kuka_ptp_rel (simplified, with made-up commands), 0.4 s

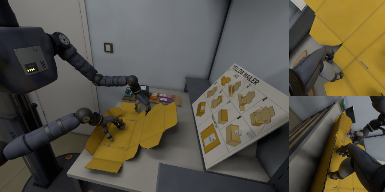R joints 19 17 -46 102 26 -54 -43, 495 16 18, 51 -4 -86, 14 99 4, 74, tips 14 2 124, 21 92 126, 4 92 125, -12 92 122, -28 94 107. L joints 28 24 -22 87 25 -78 13, 585 240 32, -17 2 -99, -98 10 17, 45, tips 15 -17 124, 21 -77 125, 4 -77 125, -12 -77 122, -27 -79 109. Torso joints 778. Base. Camera 746 -518 564, -16 87 -47, 98 21 4

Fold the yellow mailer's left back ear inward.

R: PTP_REL {A1 -0.02, A2 0.13, A3 0.06, A4 0.04, A5 0.18, A6 0.09, A7 -0.08}
R: GRIP(72.1)
R: SET_index({index_x 0.0, index_y 0.6, index_z -1.1})
L: PTP_REL {A1 -2.33, A2 1.44, A3 0.66, A4 12.29, A5 0.10, A6 -8.91, A7 4.48}
